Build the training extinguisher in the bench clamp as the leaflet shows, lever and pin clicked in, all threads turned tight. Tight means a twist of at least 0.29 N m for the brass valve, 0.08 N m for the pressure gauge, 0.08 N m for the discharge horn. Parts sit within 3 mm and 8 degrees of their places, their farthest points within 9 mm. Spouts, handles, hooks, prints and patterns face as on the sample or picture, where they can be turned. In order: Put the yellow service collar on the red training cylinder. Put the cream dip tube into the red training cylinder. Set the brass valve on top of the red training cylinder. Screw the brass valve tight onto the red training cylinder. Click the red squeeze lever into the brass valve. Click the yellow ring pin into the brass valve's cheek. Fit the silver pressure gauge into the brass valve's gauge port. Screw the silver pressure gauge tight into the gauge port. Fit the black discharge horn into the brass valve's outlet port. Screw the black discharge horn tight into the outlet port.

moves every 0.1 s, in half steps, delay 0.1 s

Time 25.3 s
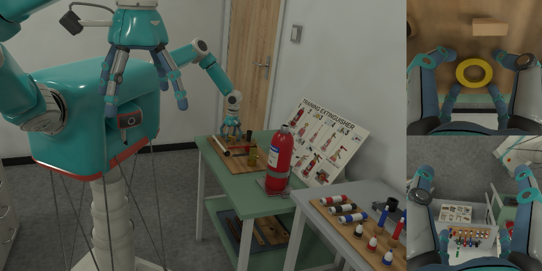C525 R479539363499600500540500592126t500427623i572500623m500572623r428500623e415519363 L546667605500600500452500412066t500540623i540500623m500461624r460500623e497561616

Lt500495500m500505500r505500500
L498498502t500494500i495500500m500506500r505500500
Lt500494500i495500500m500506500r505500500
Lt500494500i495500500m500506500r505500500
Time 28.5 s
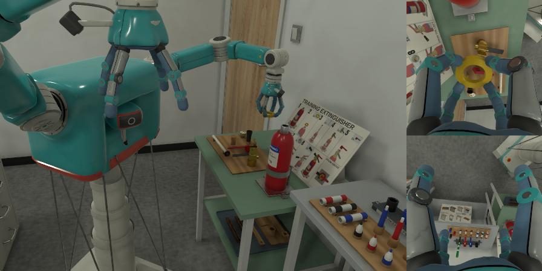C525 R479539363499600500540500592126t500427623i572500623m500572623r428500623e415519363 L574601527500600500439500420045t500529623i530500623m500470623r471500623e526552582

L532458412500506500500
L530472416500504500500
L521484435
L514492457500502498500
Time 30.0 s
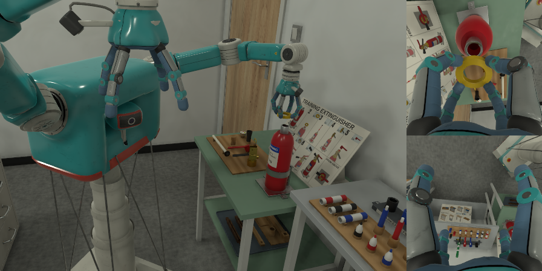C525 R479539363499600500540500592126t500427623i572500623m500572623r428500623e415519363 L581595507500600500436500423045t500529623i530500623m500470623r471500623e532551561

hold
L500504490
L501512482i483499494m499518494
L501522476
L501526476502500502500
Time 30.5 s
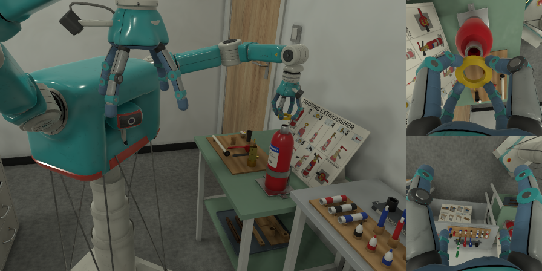C525 R479539363499600500540500592126t500427623i572500623m500572623r428500623e415519363 L581598504500600500436500423045t500529623i529500623m500470623r471500623e533553558

L499528484
L500526494
L498524500
L498524502
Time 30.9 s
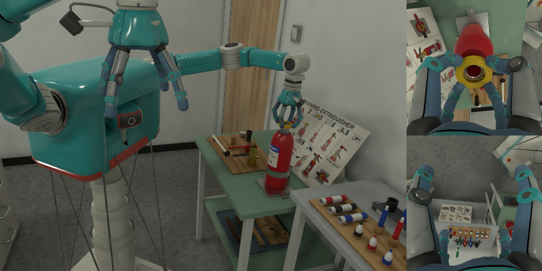C525 R479539363499600500540500592126t500427623i572500623m500572623r428500623e415519363 L581604501499600501436500423045t500529623i529500623m500470623r471500623e534556556

L498522502
L498518500
L498510500
hold
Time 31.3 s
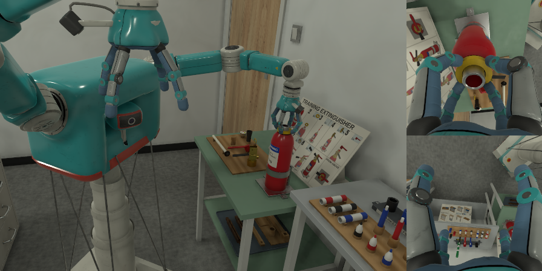C525 R479539363499600500540500592126t500427623i572500623m500572623r428500623e415519363 L581609501499600501436500423045t500529623i529500623m500470623r471500623e534558556

Lt500487496i483499493m499518494r518499494
Li483499493m499518494r518499494
Lt500490497i487499496m499514496r514499496
Lt500497499i496500499m500505499r505500499
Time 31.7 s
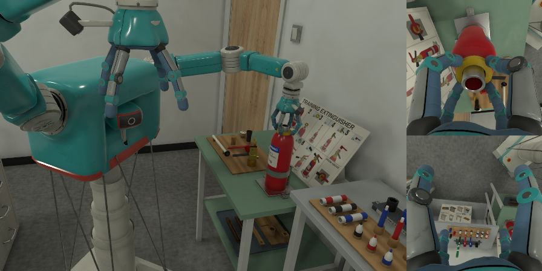C525 R479539363499600500540500592126t500427623i572500623m500572623r428500623e415519363 L581609501499600501436500423045t500529623i529500623m500470623r471500623e534558556

L498496502500502498500t500501500i501500500m500499500r499500500
L498488502t500502500i502500500m500498500r498500500
L498478500t500503500i503500500m500497500r497500500
L498462500t500504500i504500500m500496500r496500500
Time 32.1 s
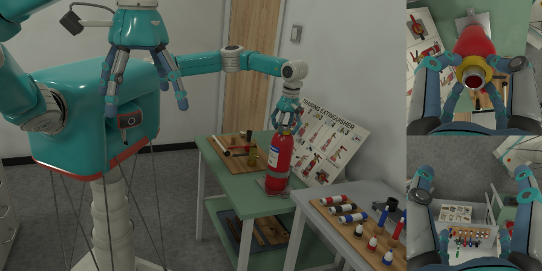C525 R479539363499600500540500592126t500427623i572500623m500572623r428500623e415519363 L581606502500600501436501423051t500532624i532500623m500468624r468500624e534557557

L498454500t500507500i506500500m500494500r494500500
L500458500
L500472500
L498484500
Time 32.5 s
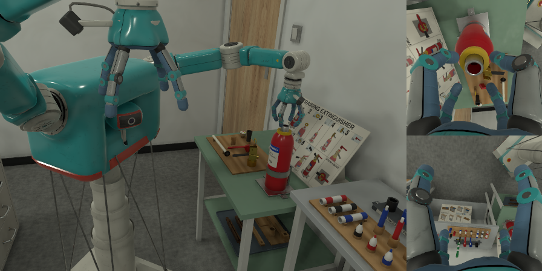C525 R479539363499600500540500592126t500427623i572500623m500572623r428500623e415519363 L581600501500600501436501423062t500538624i537500623m500463624r463500624e534554556

hold
hold
hold
L498484502t500491500i492500501m500509500r509500500
L494472506t500487500i488500501m500513500r513500500
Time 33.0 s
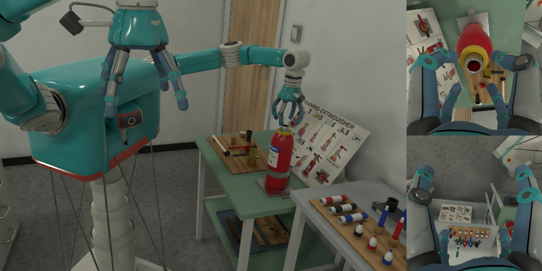C525 R479539363499600500540500592126t500427623i572500623m500572623r428500623e415519363 L581599502500600501436501423063t500538624i537500623m500462624r463500624e534553556

L477474529500498500500t500487500i488500500m500513500r513500500
L461488552502496502500t500496499i495500499m500505499r505500499
L449514569502494502500t500489496i484500494m500516494r516500494
L446538573502494502500t500496499i494500498m500506498r506500498e476502589
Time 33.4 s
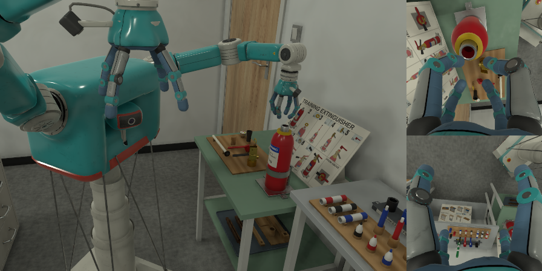C525 R479539363499600500540500592126t500427623i572500623m500572623r428500623e415519363 L576595509500600502437501422038t500526623i526500623m500474623r475500623e531551568

L446552573504494502500t500488496i484500494m500516494r516500494
L447558571504494502500t500502502i503500503m500496503r495500503
L447560569502494500500i505500503r494500503
L447560569502494500500
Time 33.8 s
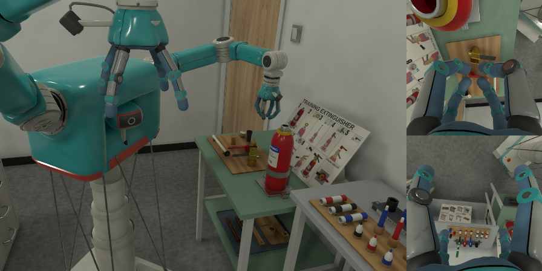C525 R479539363499600500540500592126t500427623i572500623m500572623r428500623e415519363 L564607525499600504441503420021t500518621i517500621m500484621r484500621e524553586

L447558569504494502500t500503501m500496501
L449558569504494502500
L449558571504494502500
L447558571502494502500
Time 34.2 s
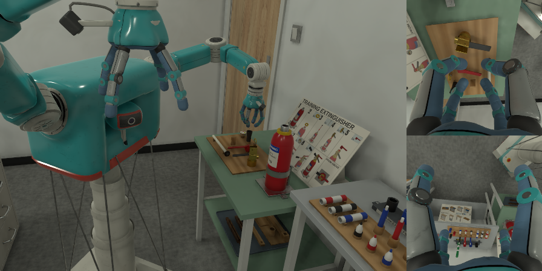C525 R479539363499600500540500592126t500427623i572500623m500572623r428500623e415519363 L552623542498600507445505417032t500523623i522500623m500478623r478500623e516556599

L447558569502494502500
L449560569504494500500
L449560569504494500500
L451562565502494502500
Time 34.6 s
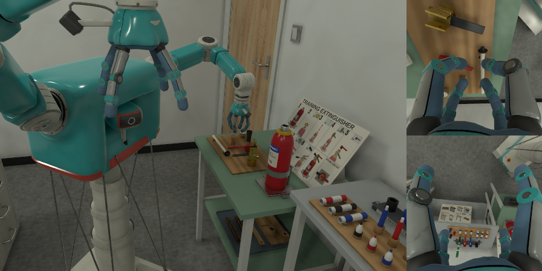C525 R479539363499600500540500592126t500427623i572500623m500572623r428500623e415519363 L543634555498600509448507415032t500523623i523500623m500478623r478500623e506556609

L462566550502494502500
L474568533504494500500
L487556517
L496540504502498500500
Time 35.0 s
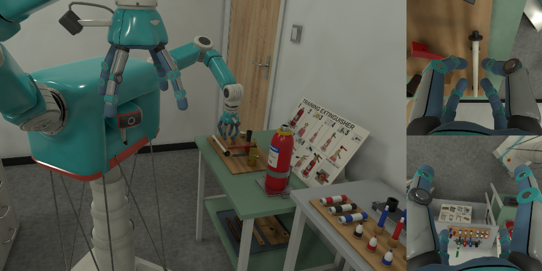C525 R479539363499600500540500592126t500427623i572500623m500572623r428500623e415519363 L536649564496599511452508413032t500523623i523500623m500478623r478500623e504559611

L500520500
hold
hold
hold
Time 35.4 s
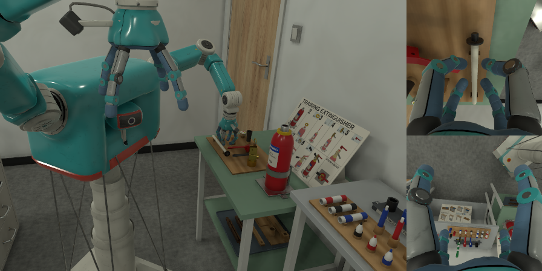C525 R479539363499600500540500592126t500427623i572500623m500572623r428500623e415519363 L536653564496599512453509412032t500523623i523500623m500478623r478500623e505561610

hold
hold
L500496500
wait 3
L498506502
L496516502e508502494
L496532504
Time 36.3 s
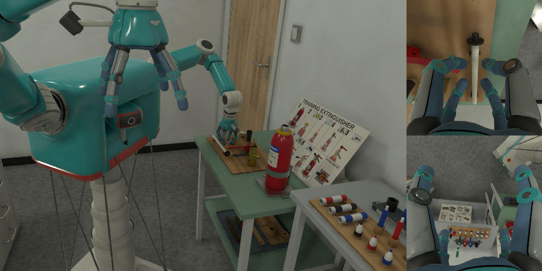C525 R479539363499600500540500592126t500427623i572500623m500572623r428500623e415519363 L536654565496599512453509412032t500523623i523500623m500478623r478500623e506561610

L498540502
L496538502
L498530500
L500520500
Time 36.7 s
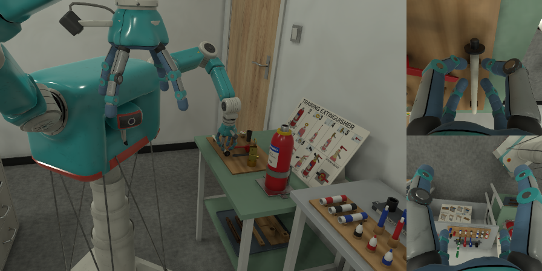C525 R479539363499600500540500592126t500427623i572500623m500572623r428500623e415519363 L535662565496599512453509412032t500523623i523500623m500478623r478500623e509565608

L498514500
L498506502
hold
hold
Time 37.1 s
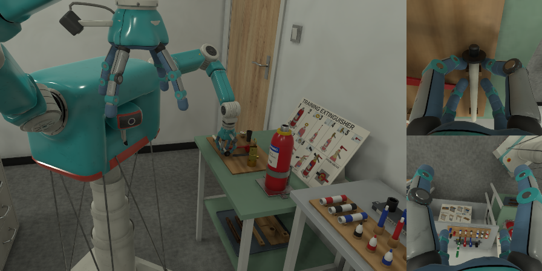C525 R479539363499600500540500592126t500427623i572500623m500572623r428500623e415519363 L535665565496599512453509412032t500523623i523500623m500478623r478500623e509566608

Lt500495500i496500500m500504500r504500500
L500496500500502500500i495500500m500505500r505500500
Lt500495500i495500500r505500500
L500496500500500500500t500495500i495500500m500505500r506500500
Lt500495500i495500500m500505500r506500500
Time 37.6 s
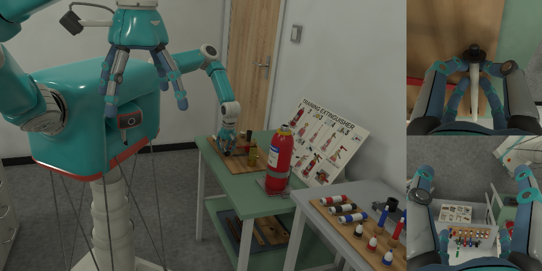C525 R479539363499600500540500592126t500427623i572500623m500572623r428500623e415519363 L535665565496599512452508413022t500517623i518500623m500482623r482500623e509566608

Li497500500m500505500r506500500
Lt500497498i496500498m500503498r504500498
L500496500t500494496i491500495m500508495r508500495
L500484500t500491494i486500492m500513492r513500492
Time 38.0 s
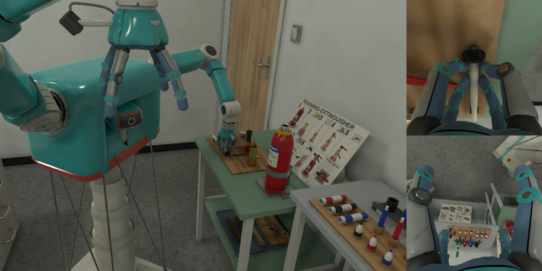C525 R479539363499600500540500592126t500427623i572500623m500572623r428500623e415519363 L535665565496599512452509413019t500516624i517500624m500483624r484500624e509566608

L500464500498500500500t500491495i486500493m500513493r513500493
L502440494494500498500t500492496
L509420486488500497500
L519410475478502495500
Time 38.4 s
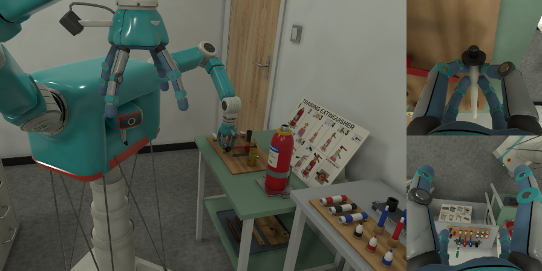C525 R479539363499600500540500592126t500427623i572500623m500572623r428500623e415519363 L536656564497600509452506412017t500514622i515500622m500485622r485500623e505560611

L526408467470504495500
L530408460466504494500
L532408458464504494500
L532410460464504494500
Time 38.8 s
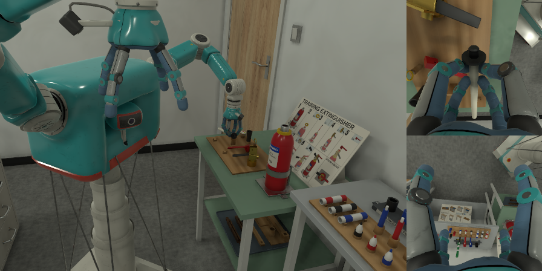C525 R479539363499600500540500592126t500427623i572500623m500572623r428500623e415519363 L542636556501599486450489414017t500514622i515500622m500485622r485500623e497553614

L532410462464502492500
L532410460466502492500
L530410460466504494500
L532410460464504494500
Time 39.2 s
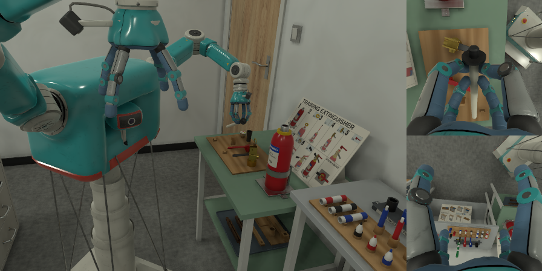C525 R479539363499600500540500592126t500427623i572500623m500572623r428500623e415519363 L549617546506592461447469421017t500514622i515500622m500485622r485500623e494550615

L532410460464504494500
L530410460464504492500
L530412458464502492500
L532412458466502494500
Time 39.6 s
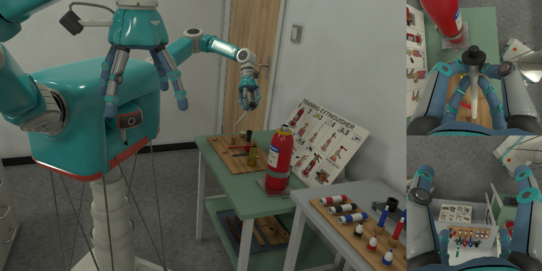C525 R479539363499600500540500592126t500427623i572500623m500572623r428500623e415519363 L556597537509577437443452433017t500514622i515500622m500485622r485500623e494549614

L532410458466504494500
L530410460464504492500
L530412460464504492500e519496487
L532414458464504494500
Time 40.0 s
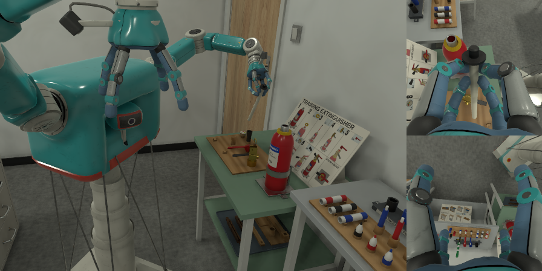C525 R479539363499600500540500592126t500427623i572500623m500572623r428500623e415519363 L563578528510558419438440449017t500514622i515500622m500485622r485500623e498549612

L534416454464502494500
L538430450466502494500
L541444446466504492500
L547464440466504492500
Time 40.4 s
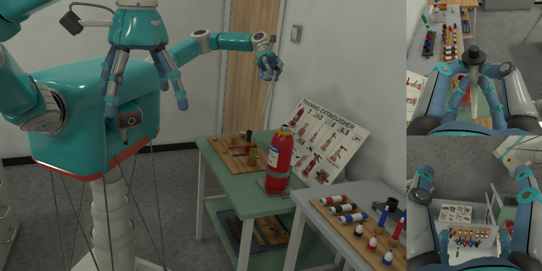C525 R479539363499600500540500592126t500427623i572500623m500572623r428500623e415519363 L571561517510534407434432468017t500514622i515500622m500485622r485500623e507551606

L547482438468502494500
L537494448476502495500
L524498465484500497500
L511496483
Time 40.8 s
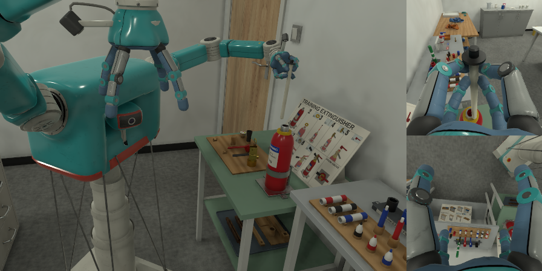C525 R479539363499600500540500592126t500427623i572500623m500572623r428500623e415519363 L580557505509514401431430484017t500514622i515500622m500485622r485500623e516557599

L502498496498500498500
hold
hold
hold
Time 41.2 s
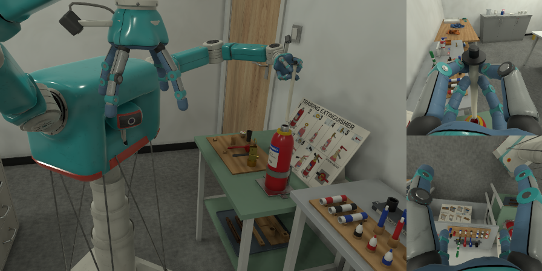C525 R479539363499600500540500592126t500427623i572500623m500572623r428500623e415519363 L581557504509512401430430485017t500514622i515500622m500485622r485500623e517558598

hold
L496496502
hold
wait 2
L498500498504500500500
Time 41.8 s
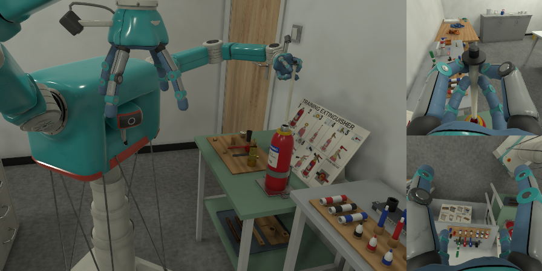C525 R479539363499600500540500592126t500427623i572500623m500572623r428500623e415519363 L581557504509512401430430485017t500514622i515500622m500485622r485500623e517558598

L498504494506500500500
L500508492508500500500
L500514494508500502500
L500518498
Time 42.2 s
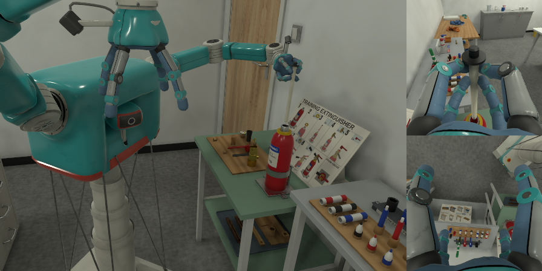C525 R479539363499600500540500592126t500427623i572500623m500572623r428500623e415519363 L581559503509516402430431482017t500514622i515500622m500485622r485500623e517557597

L498524500502500500500
L498532500506500500500
L498536498514500501500e502494496
L498532498524500503500e503478490
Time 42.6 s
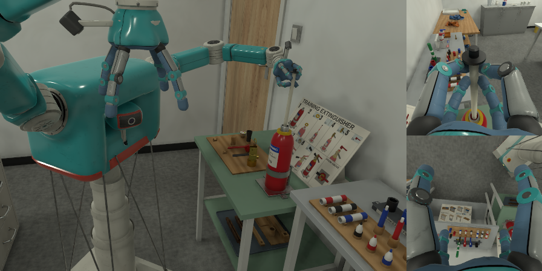C525 R479539363499600500540500592126t500427623i572500623m500572623r428500623e415519363 L581566502509521403431431479017t500514622i515500622m500485622r485500623e518558597

L498522498532500502500t500493497r513499493
L498518500536500502500
L498520500536500504500
L500520500536500504500
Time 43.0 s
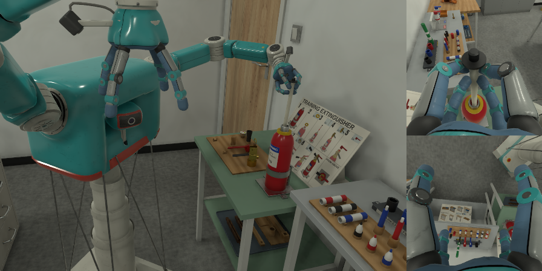C525 R479539363499600500540500592126t500427623i572500623m500572623r428500623e415519363 L581572502508543410432437464016t500514622i515500622m500485622r486500622e519552593

L500520498538500504500
L498520498538500504500
L498518498536500502500m500507497r509500495
L500520498536500502500i488500494m501501500r504500498
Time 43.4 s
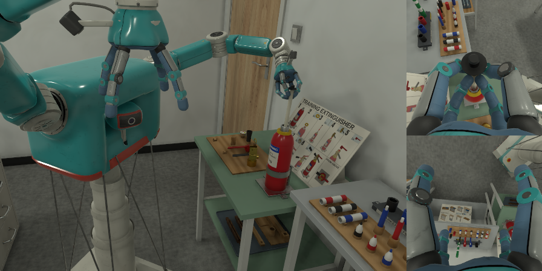C525 R479539363499600500540500592126t500427623i572500623m500572623r428500623e415519363 L581578502506566425434447447010t500515623i515500623m500492619r491500620e522547587

L500520496536500504500m501498502r501501500
L498520496536500504500t500494497i490500495m500502499r503500499
L498520496536500502500t500495498i491500496m500501500r501500500
L498522498536500502500i492500496e512478451
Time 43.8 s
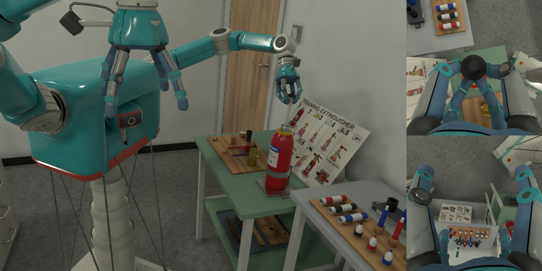C525 R479539363499600500540500592126t500427623i572500623m500572623r428500623e415519363 L581583501505584446435462435010t500515623i515500623m500491620r493500619e525543578

L498520498536500504500t500496499i493500497m500499501r499500501
L498520496536500504500t500497498i495501498m500498501r497500501
L498522496536500504500i496501498m500497501r496500501
L498530496536500504500t500498499i497501499m500496502r496500502
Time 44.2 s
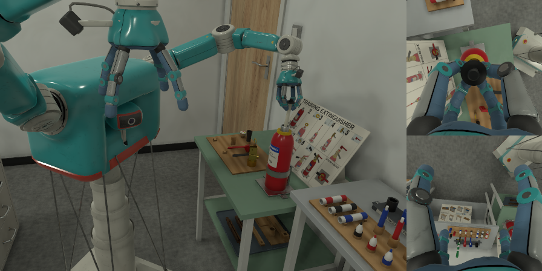C525 R479539363499600500540500592126t500427623i572500623m500572623r428500623e415519363 L581589501503595470435479427012t500515623i515500623m500490620r491500620e527540566

L500536496536500504500i497501499m500497501
L500542496530500503500t500495498i494501497m500502499r502500499
L498542498522500501500t500497498i496501498m500501499r501500499
L498532500514500501500t500498499i497500499r502500499
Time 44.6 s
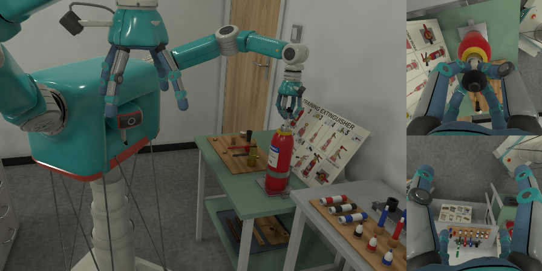C525 R479539363499600500540500592126t500427623i572500623m500572623r428500623e415519363 L581598501500600494435495424012t500513622i513500621m500488621r489500621e530541555

L498520500510500500500
L498508500t500498499i497500499m500502499r503500499
Lt500497499i496500498m500503499r504500498
hold
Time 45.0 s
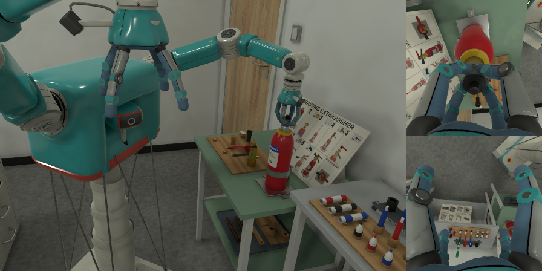C525 R479539363499600500540500592126t500427623i572500623m500572623r428500623e415519363 L581602501500600500436500424011t500513622i513500622m500488621r489500621e531542553

Lt500498500m500502500r503500499
Lt500499500i498500500m500501500r502500500
L498498504i499500500r501500500
L498500506t500501500i501500500m500499500r499500500
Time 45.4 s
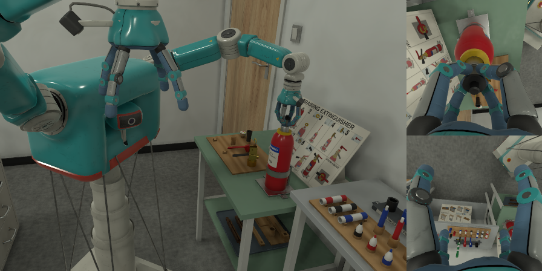C525 R479539363499600500540500592126t500427623i572500623m500572623r428500623e415519363 L581602501500600500436500424011t500513622i513500622m500488621r489500622e531542554

Lt500502499i502500499m500498499r498500499
Lt500504500i504500500m500496500r496500500
L498498500t500505500i505500500m500495500r495500500
Lt500513501i513500501m500486501r486500501
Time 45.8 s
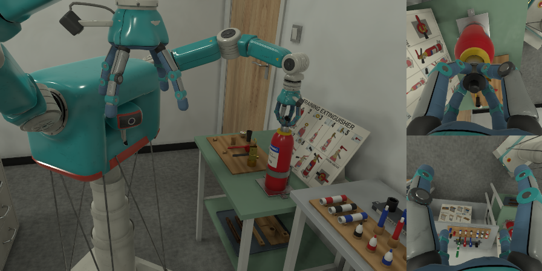C525 R479539363499600500540500592126t500427623i572500623m500572623r428500623e415519363 L581602502500600500436500424016t500515622i515500622m500486621r486500621e531542554

Lt500519501i519500502m500480502r480500502
Li517500501
Lr488500501
Lm500494500
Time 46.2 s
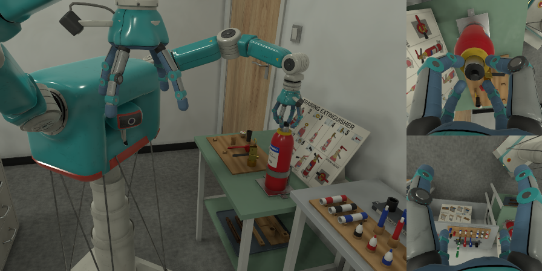C525 R479539363499600500540500592126t500427623i572500623m500572623r428500623e415519363 L581603502500600500436500424052t500533623i532500623m500468623r469500623e531542554

hold
hold
hold
hold
hold
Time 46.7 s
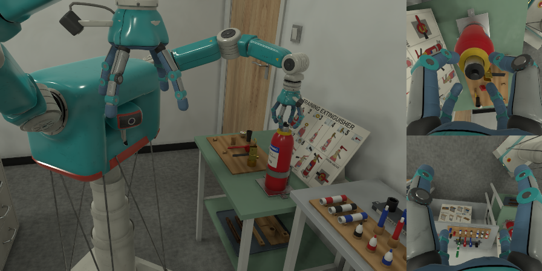C525 R479539363499600500540500592126t500427623i572500623m500572623r428500623e415519363 L581603502500600500436500424058t500535623i535500623m500464623r465500623e531542554

L498496502
L498484502
L498466502
L496446506
L491436516
